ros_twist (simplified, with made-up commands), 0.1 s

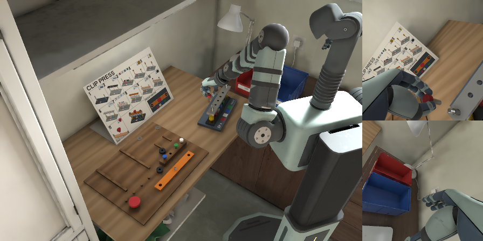R 428 -350 318, 0 0 -100, 100 0 0, 81, tips 13 -10 103, 18 89 104, 3 90 105, -11 90 102. L 464 214 186, 1 1 -100, -76 -65 -1, 10, tips 12 -27 104, 20 -47 105, 4 -50 105, -9 -36 47. Base. Camera -575 668 1091, 69 -21 -69, -30 -95 0

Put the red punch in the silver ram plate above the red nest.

right_twist: {linear: {x: 0.000, y: 0.000, z: 0.000}, angular: {x: 0.00, y: 0.00, z: 0.00}}
right_gripper: {position: 0.081}
right_thumb: {thumb_x: 0.000, thumb_y: 0.000, thumb_z: 0.000}
right_index: {index_x: 0.000, index_y: 0.000, index_z: 0.000}
right_middle: {middle_x: 0.000, middle_y: 0.000, middle_z: 0.000}
right_ring: {ring_x: 0.000, ring_y: 0.000, ring_z: 0.000}
left_twist: {linear: {x: 0.057, y: -0.124, z: 0.001}, angular: {x: 0.02, y: 0.03, z: 0.26}}
left_gripper: {position: 0.000}
left_thumb: {thumb_x: 0.000, thumb_y: 0.000, thumb_z: 0.000}
left_index: {index_x: 0.000, index_y: 0.000, index_z: 0.000}
left_middle: {middle_x: 0.000, middle_y: 0.000, middle_z: 0.000}
left_ring: {ring_x: 0.000, ring_y: 0.000, ring_z: 0.000}
cmd_vel: {linear: {x: 0.000, y: 0.000}, angular: {z: 0.00}}
